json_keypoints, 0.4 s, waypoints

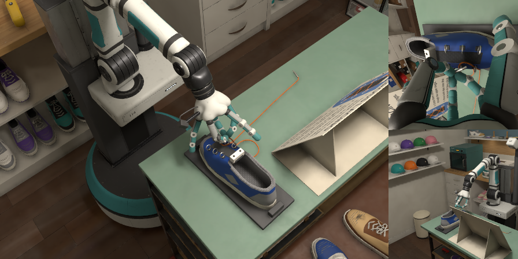R 591 27 127, 53 0 -85, -50 81 -31, 2, tips 0 -8 134, 101 -33 138, 7 8 134, -6 6 134, -101 -33 139. Base. Camera 1087 -420 1114, -48 33 -81, 66 75 -8
{"arm": {"points": [528.0, 26.5, 228.5, 597.0, 18.0, 130.1, 586.0, 36.0, 123.3], "thumb": [0.0, -7.9, 133.6], "index": [101.1, -32.7, 138.1], "middle": [6.5, 8.5, 134.0], "ring": [-5.9, 6.2, 134.0], "little": [-101.3, -32.6, 138.7]}, "base": [0.0, 0.0, 0.000]}

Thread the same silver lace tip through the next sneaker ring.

{"arm": {"points": [496.1, 4.8, 196.6, 587.0, -4.7, 118.2, 580.2, 12.6, 110.8], "thumb": [0.0, -4.1, 131.4], "index": [101.2, -32.8, 138.0], "middle": [2.9, 4.4, 130.6], "ring": [-2.4, 3.4, 130.6], "little": [-102.1, -32.8, 137.5]}, "base": [0.0, 0.1, 0.000]}
